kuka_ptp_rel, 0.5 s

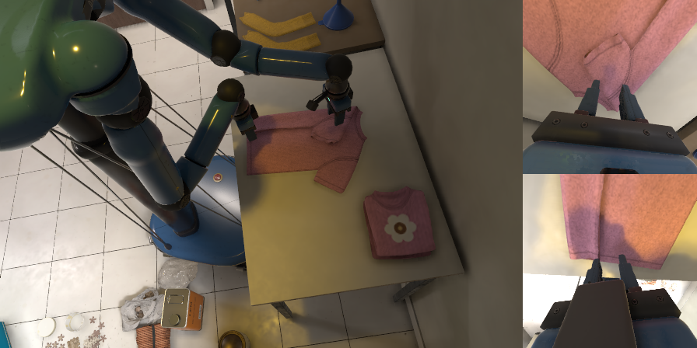R joints -39 -14 124 -2 -106 35, 297 -50 57, 7 0 -100, 5 -100 0, 33. L joints -34 42 50 0 -92 37, 570 -112 73, 0 0 -100, -6 100 0, 37. Torso joints 705. Base. Camera 276 -733 1108, 1 45 -89, 94 -31 -14

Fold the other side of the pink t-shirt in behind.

R: PTP_REL {A1 -0.15, A2 0.12, A3 -0.10, A4 -0.05, A5 -0.07, A6 0.13}
L: PTP_REL {A1 0.09, A2 -0.11, A3 0.21, A4 0.05, A5 -0.07, A6 -0.09}
SET_base({forward 0.0, left -0.1, turn_left -14.64})
